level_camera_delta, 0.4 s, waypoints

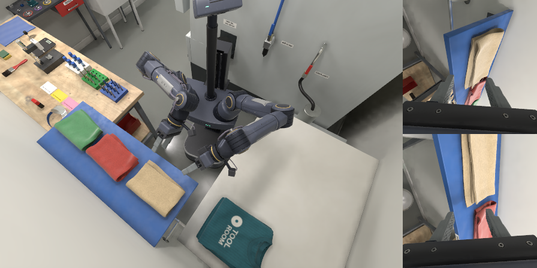R -193 704 268, -54 64 -56, -38 -77 -52, 58. L -69 706 177, -78 56 -27, -38 -77 -52, 58. Base. Camera 2055, -3 91 42, 100 3 0

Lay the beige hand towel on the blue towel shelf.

R533508542486497509500 L536507544487498509500
